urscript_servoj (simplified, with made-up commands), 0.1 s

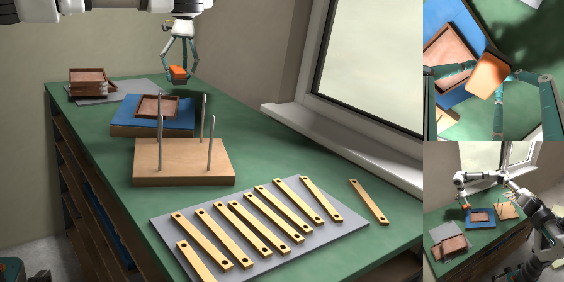R joints 117 83 -117 71 -87 94 -120, 434 -624 916, -13 2 -99, 30 -95 -6, 36, tips 0 -41 198, 5 16 193, -4 16 193. Torso joints 321. Base. Camera -809 -496 1290, 88 -18 -44, -16 -98 8
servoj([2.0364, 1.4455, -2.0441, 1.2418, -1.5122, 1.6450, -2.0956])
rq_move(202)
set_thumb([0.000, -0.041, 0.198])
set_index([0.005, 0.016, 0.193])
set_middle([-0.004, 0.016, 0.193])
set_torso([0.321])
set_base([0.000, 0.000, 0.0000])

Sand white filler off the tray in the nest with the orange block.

servoj([2.0517, 1.5187, -2.0205, 1.1897, -1.6040, 1.7073, -2.2227])
rq_move(224)
set_thumb([0.000, -0.006, 0.190])
set_index([-0.005, -0.008, 0.186])
set_middle([0.003, -0.003, 0.187])
set_base([0.000, 0.000, -0.0005])
